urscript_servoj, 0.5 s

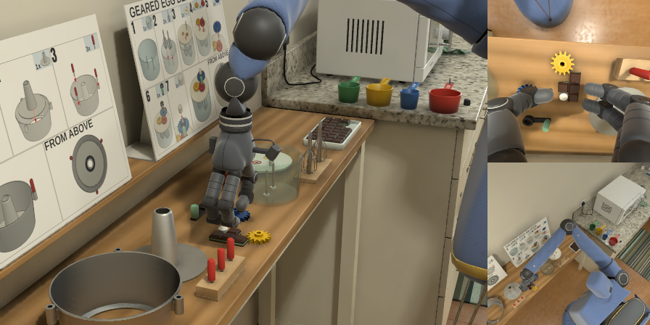R joints 121 -10 -104 102 -64 24 108, 541 319 47, 2 1 -100, -11 99 1, 48, tips 0 -36 159, 15 34 160, -15 34 160. Torso joints 556. Base. Camera -72 1385 638, 45 -81 -36, -87 -49 0
servoj([2.1067, -0.1799, -1.8232, 1.7739, -1.1094, 0.4185, 1.8780])
rq_move(175)
set_thumb([0.000, -0.036, 0.159])
set_index([0.015, 0.034, 0.160])
set_middle([-0.015, 0.034, 0.160])
set_torso([0.556])
set_base([0.000, 0.000, 0.0000])

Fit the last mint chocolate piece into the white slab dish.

servoj([2.0908, -0.1995, -1.8427, 1.7565, -1.1143, 0.4240, 1.8692])
set_torso([0.555])
set_base([0.000, 0.000, 0.0009])
